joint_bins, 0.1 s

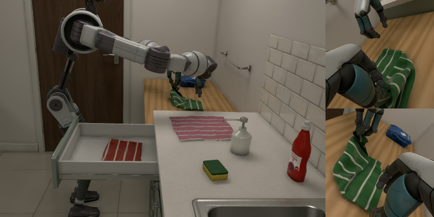R joints 94 42 -86 78 111 -56 -54, 786 -147 933, 0 2 -100, 18 98 2, 46, tips 22 25 153, 29 91 154, 6 91 154. L joints 78 49 -72 112 58 -54 17, 670 83 932, 3 -2 -100, -69 72 -4, 0, tips 22 -51 151, 29 -70 154, 6 -67 153. Torso joints 508. Base. Camera 95 -2014 1503, 22 92 -33, 98 -22 5

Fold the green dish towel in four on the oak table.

127 124 128 125 127 129 130 98 128 128 128 128 128 128 128 128 128 129 130 126 127 139 131 112 0 128 128 128 128 128 128 128 128 128 128 128 128 128
